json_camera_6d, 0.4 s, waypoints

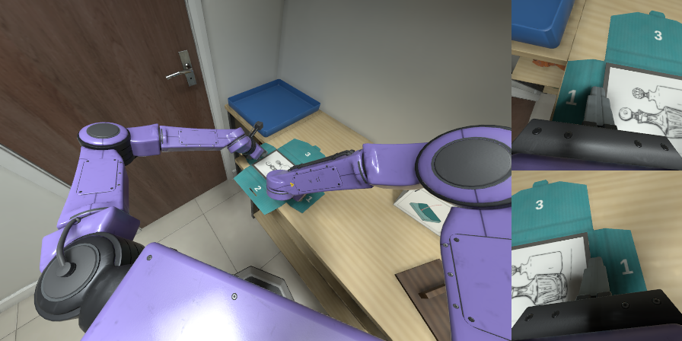R 176 67 655, 51 13 85, 62 63 -47, 0. L 36 -77 762, 50 12 86, 62 64 -45, 0. Base. Camera 587, 0 -59 -80
{"right": {"position": [0.176, 0.067, 0.655], "rotation": [0.599, -0.764, -0.240, 0.616, 0.631, -0.472], "gripper": 0.000}, "left": {"position": [0.036, -0.077, 0.762], "rotation": [0.601, -0.761, -0.244, 0.625, 0.638, -0.450], "gripper": 0.000}, "base": [0.000, 0.000, 0.000]}

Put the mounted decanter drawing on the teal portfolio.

{"right": {"position": [0.212, 0.095, 0.638], "rotation": [0.601, -0.763, -0.237, 0.618, 0.632, -0.468], "gripper": 0.000}, "left": {"position": [0.077, -0.046, 0.741], "rotation": [0.603, -0.761, -0.240, 0.618, 0.636, -0.463], "gripper": 0.000}, "base": [0.000, 0.000, -0.001]}
